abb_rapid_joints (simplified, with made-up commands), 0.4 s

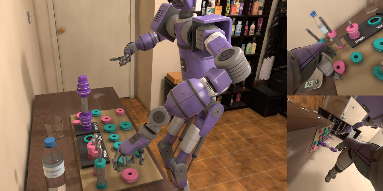R joints -42 56 37 107 -21 59 -14, 329 -352 204, 94 30 -15, -30 95 0, 96, tips 15 -12 123, 21 106 124, 4 106 125, -13 107 122. L joints 103 77 -121 92 58 -20 41, 467 443 64, 0 0 -100, -100 -1 0, 72, tips 15 -3 125, 24 -90 125, 6 -90 126, -10 -40 66. Torso joints 486. Base. Camera 666 1133 677, -30 -85 -42, -95 32 3
T_ROB_R: MoveAbsJ [-41.8,55.7,37.4,107.4,-20.9,59.1,-14.1], v10, fine, tool0;
T_ROB_R: g_MoveTo 96.0;
T_ROB_R: Set_thumb [14.9,-12.1,123.1];
T_ROB_R: Set_index [21.1,105.7,124.2];
T_ROB_R: Set_middle [3.9,106.3,125.3];
T_ROB_R: Set_ring [-12.5,106.7,121.6];
T_ROB_L: MoveAbsJ [102.8,77.4,-121.1,91.9,57.7,-19.9,41.2], v10, fine, tool0;
T_ROB_L: g_MoveTo 72.2;
T_ROB_L: Set_thumb [15.4,-3.0,124.6];
T_ROB_L: Set_index [24.1,-89.9,125.5];
T_ROB_L: Set_middle [5.9,-90.4,125.7];
T_ROB_L: Set_ring [-10.0,-40.3,65.9];
Set_torso [486.4];
Set_base [0.0,0.0,0.0];

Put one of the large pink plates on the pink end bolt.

T_ROB_R: MoveAbsJ [-41.8,55.7,37.3,107.4,-20.9,59.1,-14.1], v10, fine, tool0;
T_ROB_R: Set_thumb [14.9,-12.0,123.1];
T_ROB_R: Set_ring [-12.6,106.7,121.6];
T_ROB_L: MoveAbsJ [101.5,76.3,-121.5,89.2,58.7,-17.7,40.5], v30, fine, tool0;
T_ROB_L: Set_thumb [15.4,-2.9,124.6];
T_ROB_L: Set_index [24.0,-89.7,125.5];
T_ROB_L: Set_middle [5.9,-90.5,125.7];
T_ROB_L: Set_ring [-10.0,-40.2,66.0];
